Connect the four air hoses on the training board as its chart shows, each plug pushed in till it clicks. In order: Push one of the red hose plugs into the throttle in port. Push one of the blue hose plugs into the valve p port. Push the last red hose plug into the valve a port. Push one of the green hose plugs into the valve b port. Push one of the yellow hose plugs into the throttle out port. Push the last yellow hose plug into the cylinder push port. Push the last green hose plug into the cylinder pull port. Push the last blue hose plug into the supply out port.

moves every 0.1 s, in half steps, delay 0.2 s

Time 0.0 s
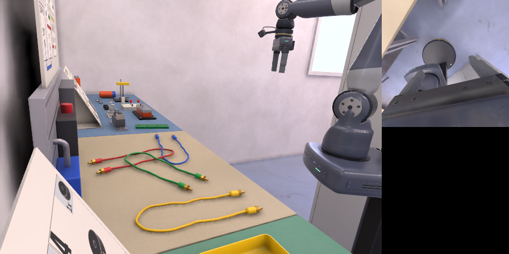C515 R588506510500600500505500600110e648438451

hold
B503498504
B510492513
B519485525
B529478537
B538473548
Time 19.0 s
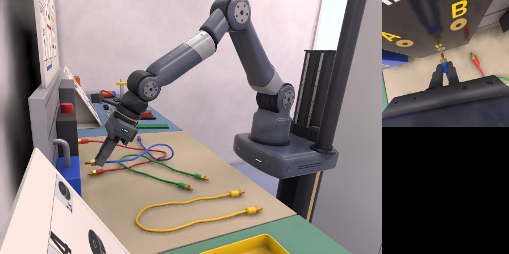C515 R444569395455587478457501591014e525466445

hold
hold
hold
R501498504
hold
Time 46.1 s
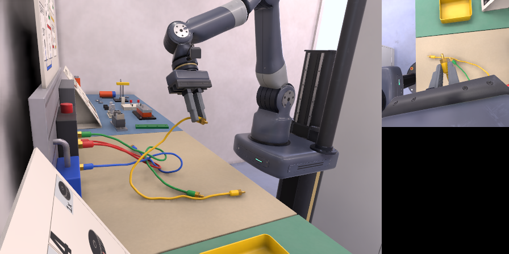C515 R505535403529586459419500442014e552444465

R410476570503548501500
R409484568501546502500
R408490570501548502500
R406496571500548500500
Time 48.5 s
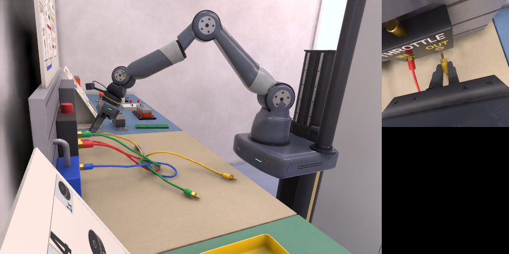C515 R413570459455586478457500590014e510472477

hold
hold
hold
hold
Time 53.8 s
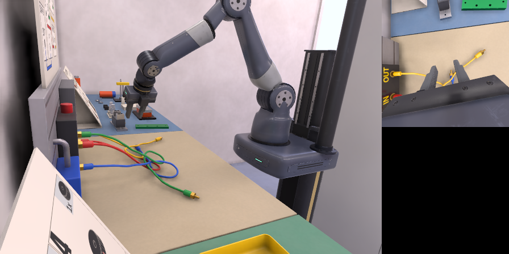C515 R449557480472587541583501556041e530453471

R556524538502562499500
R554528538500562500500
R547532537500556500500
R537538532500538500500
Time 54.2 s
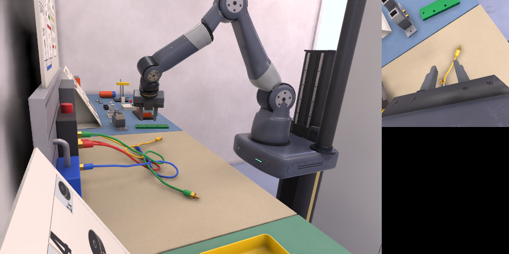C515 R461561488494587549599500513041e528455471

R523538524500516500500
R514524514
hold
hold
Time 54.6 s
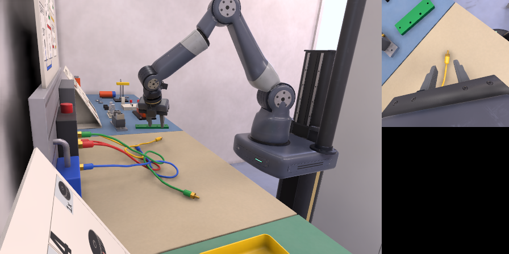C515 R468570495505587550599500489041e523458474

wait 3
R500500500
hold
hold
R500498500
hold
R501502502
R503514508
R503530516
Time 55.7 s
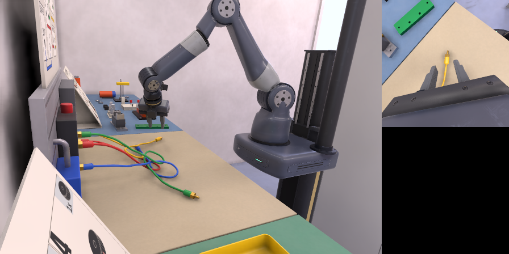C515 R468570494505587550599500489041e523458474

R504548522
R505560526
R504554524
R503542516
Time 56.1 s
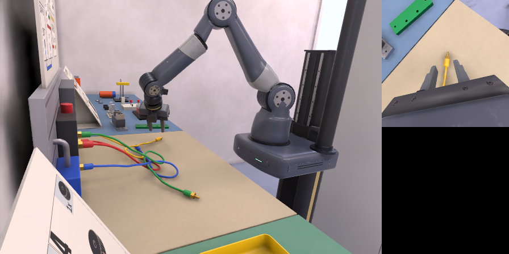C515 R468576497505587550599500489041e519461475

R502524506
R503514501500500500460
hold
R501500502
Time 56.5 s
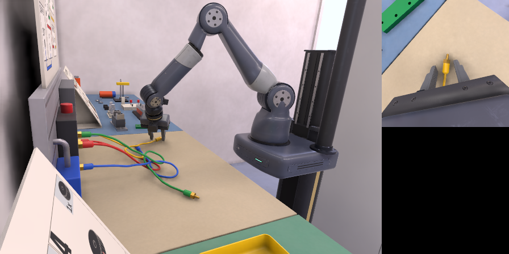C515 R468586501505587550599500489041e514466476

hold
hold
hold
R502498499
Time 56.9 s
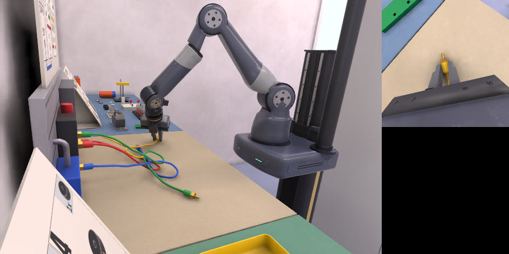C515 R468586501505586550599500489015e514467476

R500482494500498500500
R497460486500492500500
R493442475500476500500
R487434464500456500500
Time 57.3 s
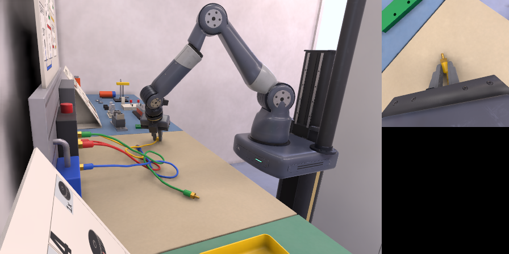C515 R468585500505586550599500490014e515466476

R483434457500448500500
R478436450500444500500
R477442447500444500500
R474446445500446500500
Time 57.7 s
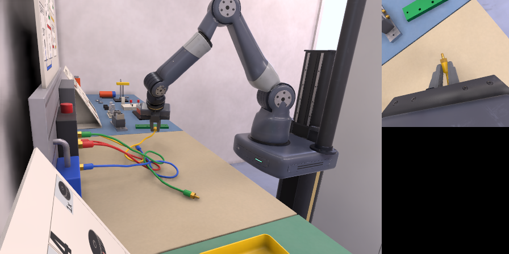C515 R465572493491586549598500518014e525457473

R472448444499446498500
R469450441497444499500
R468454439498442501500
R468456439500444500500
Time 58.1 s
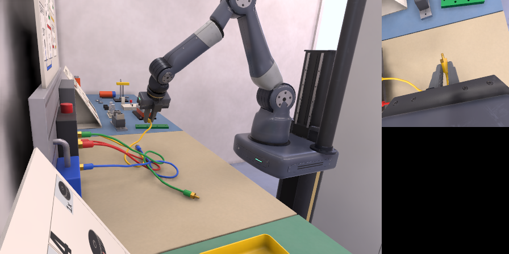C515 R460560481472587542583499556014e535450471

R465458438500444500500
R463460437500444500500
R463464437498444501500
R463466437498444501500
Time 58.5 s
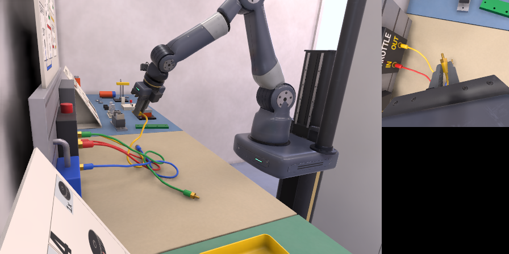C515 R452550467458587526552500586014e541447471

R461468437500444500500
R458470436500444500500
R458474436500444500500
R457476437500444500500
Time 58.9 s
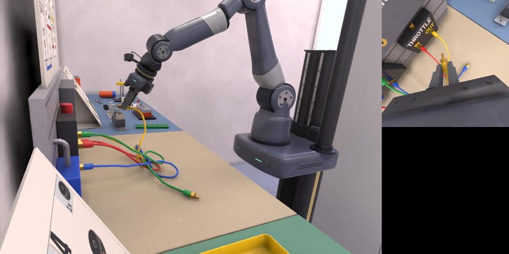C515 R444542453450587506512500599014e541447470

R453484438500444500500
R452488441498448501500
R456496454498468501500
R466502470500488500500
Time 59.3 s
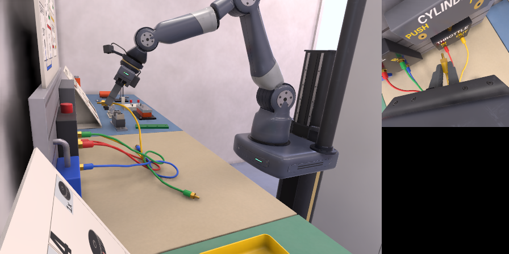C515 R434538439452587486471500596014e535451469

R482504485
hold
hold
hold
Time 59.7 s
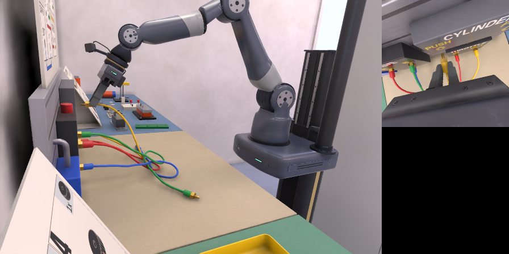C515 R426538431455587479457500590014e528456466

hold
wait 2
R503498503
hold
hold
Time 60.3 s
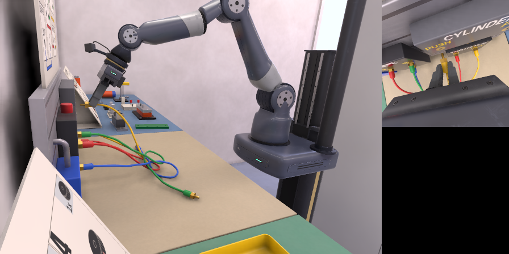C515 R426538431455587479457500590014e528456466

hold
R495498498
R487498494
R483500493499500503500
R483500493
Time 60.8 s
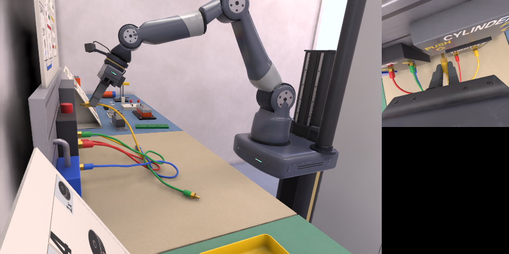C515 R426538431455587479457500590014e528456466

R483498493
R480496492499500503500
R478498491
R476498492
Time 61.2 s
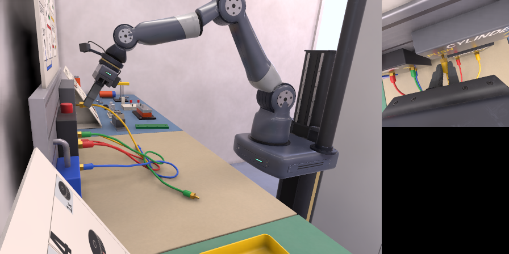C515 R423538429455586478457500590014e525458465

R473498490
R478498491
R483498493
R490498497
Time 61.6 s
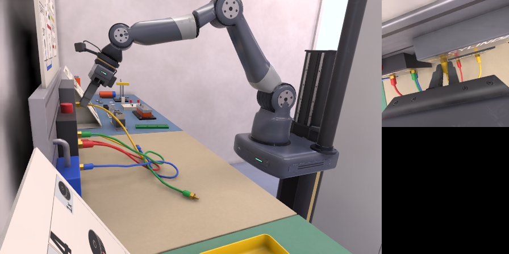C515 R420538428456587478457500590014e523461464

R496498499499500503500
R499498503
R501498502
hold
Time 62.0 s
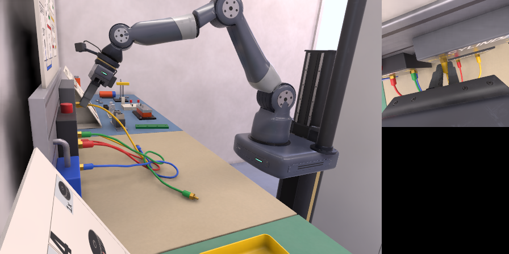C515 R420538428455587478456500590014e523460465

hold
hold
hold
hold
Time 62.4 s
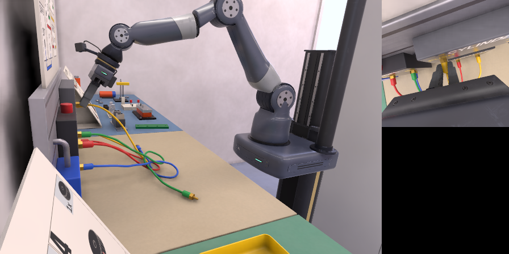C515 R420538428455587478456500590014e523460465

hold
R501498502500500500518
R503496503
R515484505500498500500
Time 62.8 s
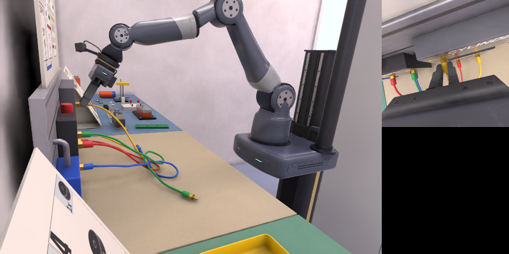C515 R420538428455587478456500590014e523460465

R532468506500494500500
R554460502500476500500
R571466496500456500506
R583478488500446500500
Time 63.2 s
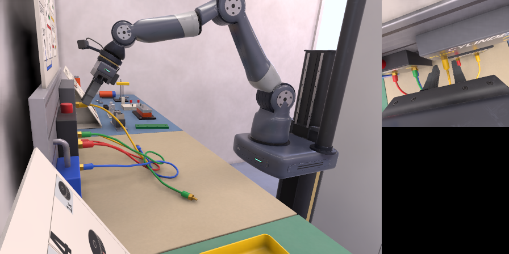C515 R425534429456587476453500588032e529455467

R588492480500442500500
R586504472500442500500
R585514470499442498500
R582522467499442498500
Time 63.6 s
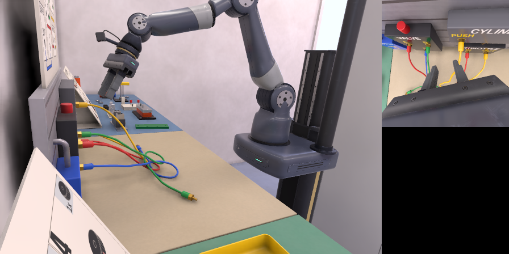C515 R440530426466586463425500567038e536450470

R579526466500444500500
R579530466500442500500
R577532465499442498500
R573536466499444498500
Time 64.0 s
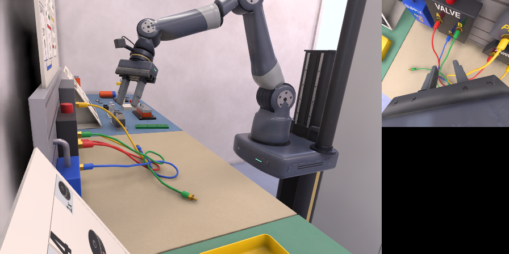C515 R458534419485586452404499529038e540448470

R572540464500442500500
R570542465500442500500
R570544463499444498500
R568548463499444498500
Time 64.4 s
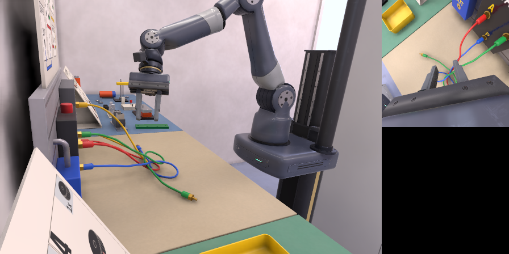C515 R474542411507586450401499486038e538449466

R565548467500444500500
R563552467500442500500
R555552468500450500500
R542550475500468500500
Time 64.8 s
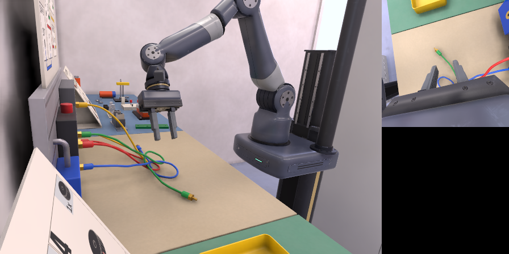C515 R489553403527586457416499446038e534453459

R526540484500488500500
R513522495
R504506501500500500500
hold
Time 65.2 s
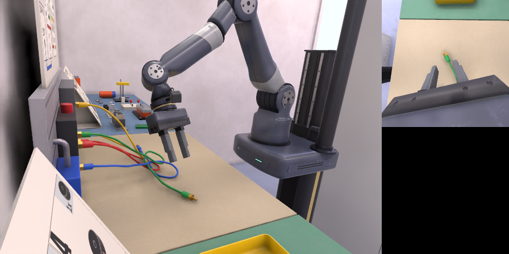C515 R498564397537586466432500426038e531458451

hold
R507518495501502502500
R512540487503504503500
R519566481506504506500
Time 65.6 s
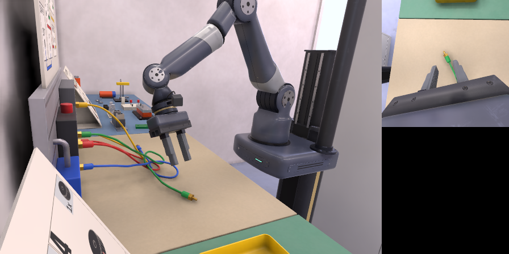C515 R498565397537587466432500426038e531459451

R522580478507506508500
R519570481
R513552489501502502500
R509532495
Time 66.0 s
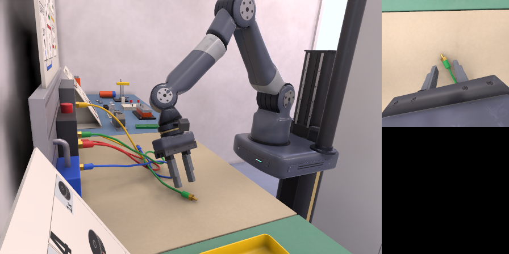C515 R502580392532589469430500429038e529463445

R504514499
R501504502
hold
hold
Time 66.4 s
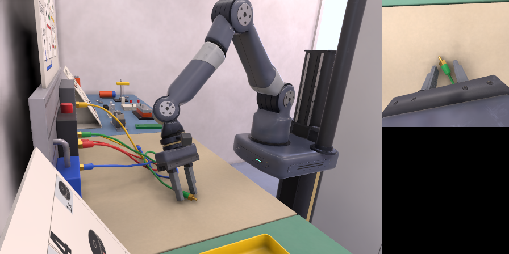C515 R503586391532590468429500429038e527467441

R501500502500500500462
hold
hold
hold
hold
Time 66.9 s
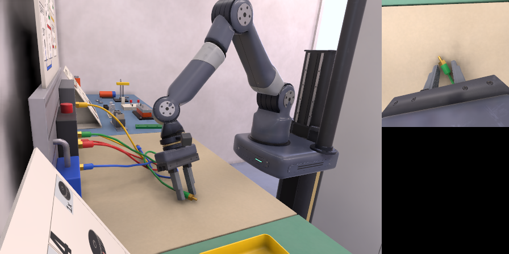C515 R503586391531589468429500429025e527467441

hold
R501496504
R496478508500502500500
R491454512500506500500
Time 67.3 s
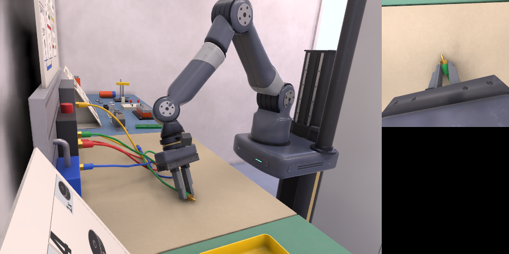C515 R503586391531589468429500429016e527467441

R482428521500518500500
R475410530500530500500
R468404537498534501500
R465404540497536499500
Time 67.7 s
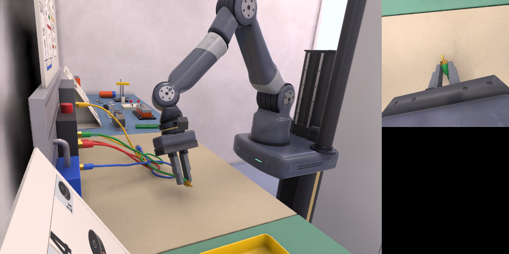C515 R500575394528590466423500436016e530462446

R459408546499538498500
R455412552499538498500
R452414555498538501500
R450418556500538500500
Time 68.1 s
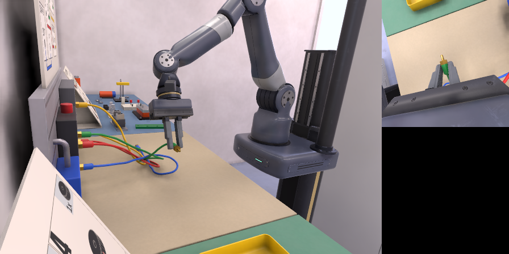C515 R492554403518589458408500460016e539451458

R448422557500538500500
R443424560500538500500
R440428564498538501500
R438434564498538501500
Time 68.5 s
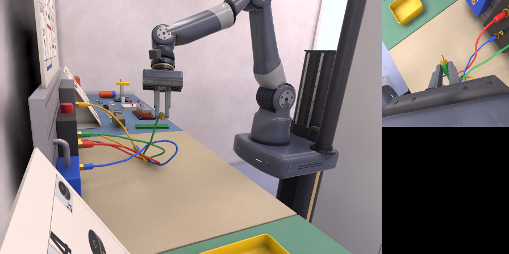C515 R480537415505588454401500488016e546445468

R437438567500538500500
R431438569500538500500
R429446569498538501500
R425452571498540501500
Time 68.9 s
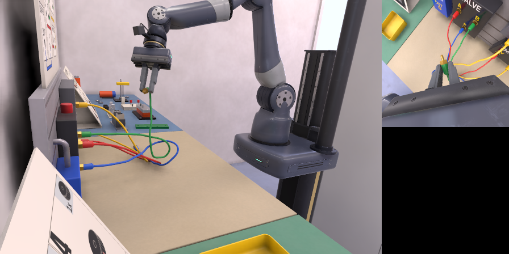C515 R467522429492588453401500517016e549443474

R423460571501540502500
R420468573501538502500
R415478572499540503500
R414490568499540503500
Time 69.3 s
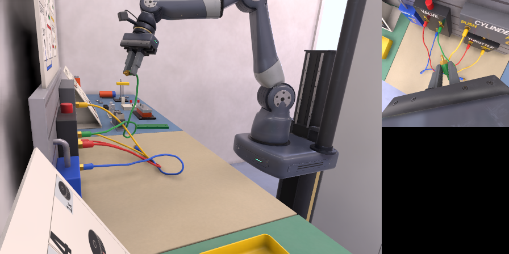C515 R447512447477588458412500548016e544445479

R409508568499540503500
R409526562501538502500
R417548548501538502500
R425566533499538503500
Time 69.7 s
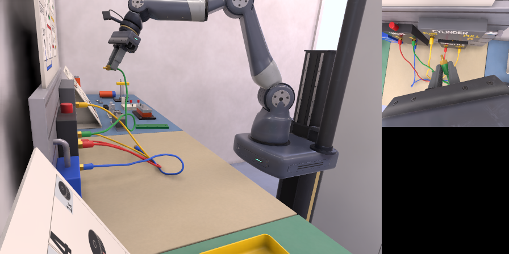C515 R430512459466587464428501569016e535449481

R435582519499538503500
R450586507501534502500
R468574499501522502500
R483554493501510502500
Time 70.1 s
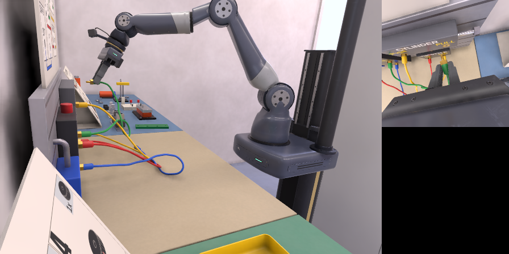C515 R414528466457587474450501587016e523458482

R494530496
R499510498
hold
hold
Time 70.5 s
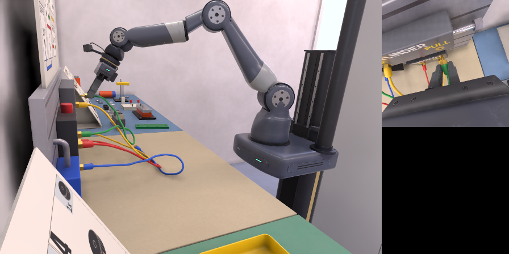C515 R410538465455586478457500590016e518463480

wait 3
R495498498
R487498494
R484500491
R484498491
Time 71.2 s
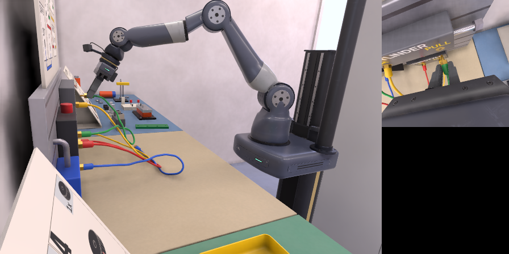C515 R409538465455586478457500590016e517463480

R482498491499500503500
R482500491
R479496488499500504500
R477494489
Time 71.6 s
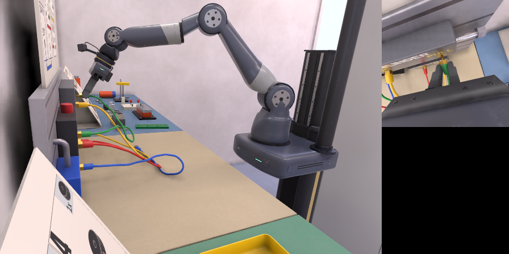C515 R406538463455587478457500590016e514466480

R477494489
R474494488
R482494491
R495494498
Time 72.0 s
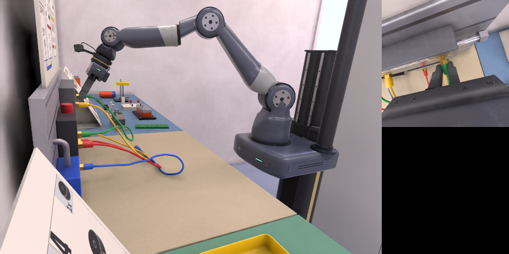C515 R404538462456587479457500590016e512469479

R501494502498498505500
R505494502499498503500
R505494502
hold
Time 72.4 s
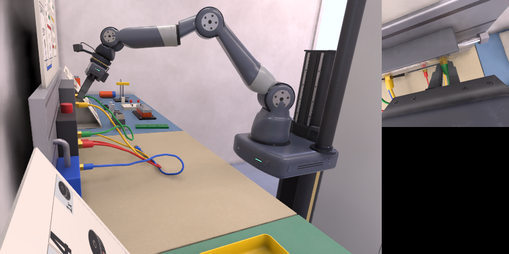C515 R403538462455587478457500590016e512469479

hold
R503496501500500500516
hold
R512484504
R527470510500504500500
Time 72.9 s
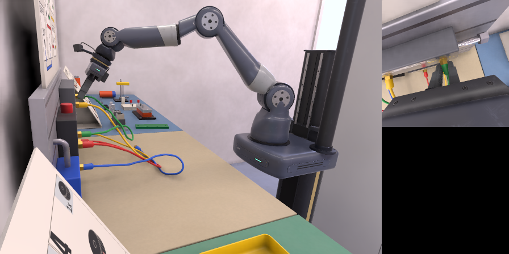C515 R403538462455587478457500590016e512468479

R551458512500518500500
R572456513500532500509
R588468509500538500500
R596484509500542500500
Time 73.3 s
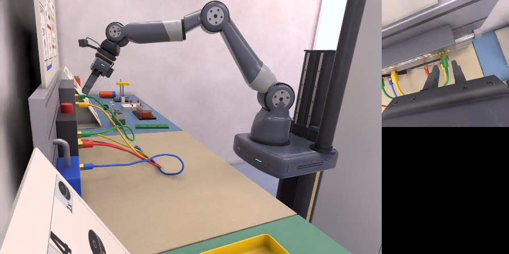C515 R409533463454586481462500593032e518462479

R601502503500542500500
R600516501500542500500
R597530498500544500500
R592538495499544498500
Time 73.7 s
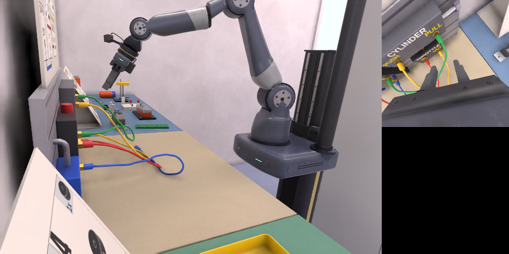C515 R429529465449586495492500600041e537449477

R587548495499544498500
R583556496499544498500
R573564498500544500500
R559568498500540500500
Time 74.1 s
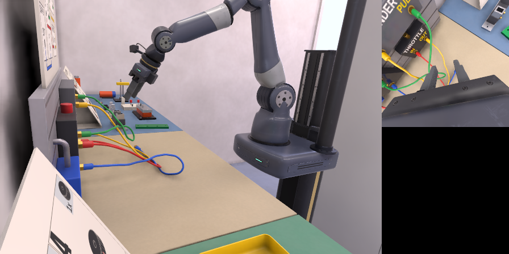C515 R449537464451586512524500597041e548444474

R538562499499526498500
R516546503
R506526504
hold
